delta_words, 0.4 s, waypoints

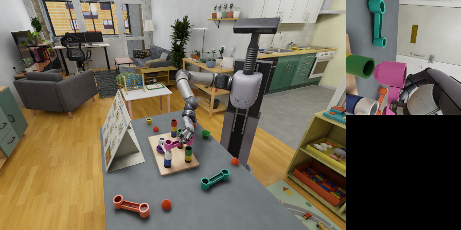R 33 482 609, -63 68 -38, 41 -13 -90, 14, tips 12 24 104, 20 53 106, 5 48 103, -8 36 47. Base. Camera 636, 0 49 87, 100 0 0

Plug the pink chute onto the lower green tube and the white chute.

R left 4 down 12 near 3 tipnear 2 cw 5 tipright 5 close 14t503511497i498488496m500500501r500500500 B500500500
